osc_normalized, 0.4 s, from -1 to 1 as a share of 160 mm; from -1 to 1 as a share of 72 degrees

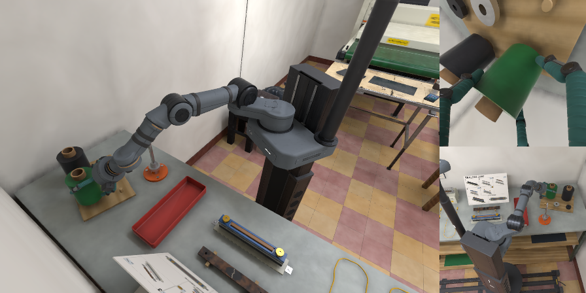R 837 -145 106, 62 -41 -67, -56 37 -74, 118. Base. Camera 612 601 847, -33 -68 -66, -91 42 3

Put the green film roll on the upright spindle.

[0.004, 0.002, 0.198, 0.000, 0.000, 0.000, -0.23, 0.000, 0.000, 0.000]
